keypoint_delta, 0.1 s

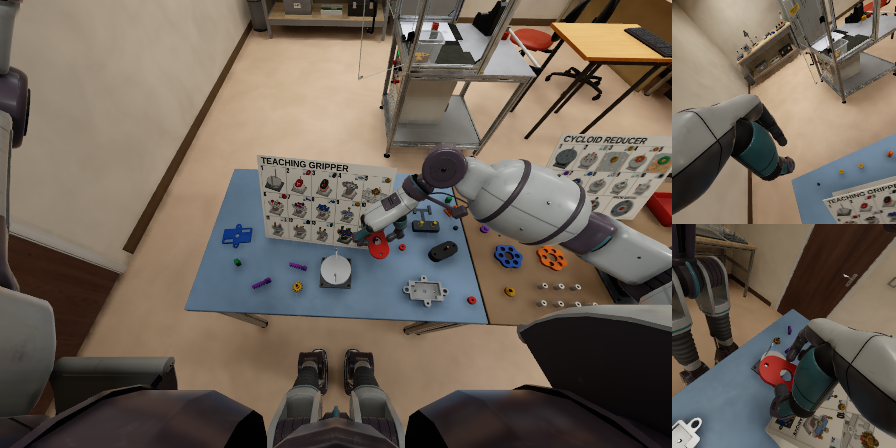R 113 557 264, -1 99 -13, -98 -3 -21, 29, tips 24 25 135, 24 91 136, 9 56 79. L -182 97 563, 0 100 0, 0 0 -100, 12, tips 22 -35 154, 23 -81 155, 9 -54 93. Base. Head 0 60. Camera 747, 0 87 50, 100 0 0

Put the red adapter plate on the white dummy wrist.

R449516486478500491507500505t500505498i500496499m500500501 L500500500500500504500500495t500500500i500499500m500500500 B500500500
